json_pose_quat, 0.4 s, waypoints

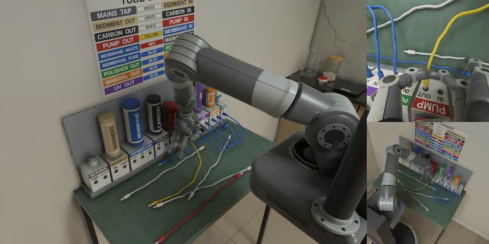R 632 -34 939, 9 -16 -98, -11 98 -17, 0, tips 0 -11 158, 30 95 176, 0 8 159, -30 106 172. Base. Camera -140 623 1715, 65 -53 -55, -63 -78 0
{"arm": {"position": [0.632, -0.034, 0.939], "rotation": [0.039, -0.061, 0.994, -0.083], "gripper": 0.000, "thumb": [0.000, -0.011, 0.158], "index": [0.030, 0.095, 0.176], "middle": [0.000, 0.008, 0.159], "ring": [-0.030, 0.106, 0.172]}, "base": [0.000, 0.000, 0.000]}

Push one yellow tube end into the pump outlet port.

{"arm": {"position": [0.641, -0.032, 0.935], "rotation": [0.042, -0.065, 0.993, -0.086], "thumb": [0.000, 0.005, 0.147], "middle": [0.000, -0.016, 0.143], "ring": [-0.030, 0.108, 0.170]}}
